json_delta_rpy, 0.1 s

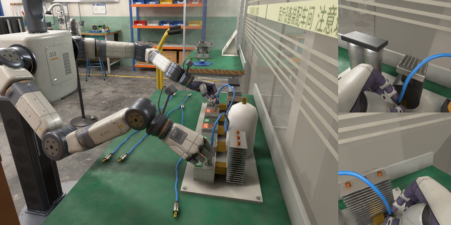R 782 -309 897, 51 49 -70, 75 -66 9, 0, tips 16 37 124, 16 57 125, 7 44 70, -10 40 63, -21 39 57. L 779 113 896, 53 -48 -70, -73 -67 -9, 2, tips 15 -34 124, 16 -57 125, 6 -44 71, -10 -41 63, -21 -39 57. Base. Camera 808 -936 1278, -20 90 -38, 98 22 0

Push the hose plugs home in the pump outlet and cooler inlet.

{"right": {"position": {"x": -0.2, "y": 0.4, "z": -3.4}, "thumb": {"thumb_x": 1.1, "thumb_y": 1.3, "thumb_z": -0.2}, "index": {"index_x": 0.7, "index_y": -1.8, "index_z": -0.1}, "middle": {"middle_x": 0.0, "middle_y": 0.1, "middle_z": -1.4}, "ring": {"ring_x": 0.1, "ring_y": -0.1, "ring_z": -1.5}}, "left": {"position": {"x": -0.3, "y": 0.6, "z": -3.7}, "grip": 0.00, "index": {"index_x": 0.0, "index_y": 2.4, "index_z": -0.3}}}
